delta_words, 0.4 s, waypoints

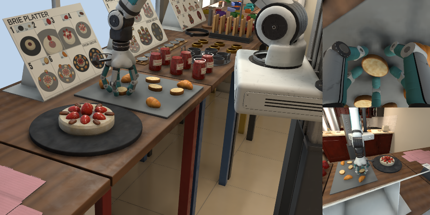R -123 529 1364, 0 100 0, 31 0 95, 58, tips 0 -37 147, 36 -11 146, 21 30 147, -22 30 146, -35 -11 146. Camera 1413, 2 40 92, 100 -4 0

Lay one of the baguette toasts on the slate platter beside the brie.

R down 1 near 1 cw 1 close 10t500505500i496501500m498497500r503496500l504501500
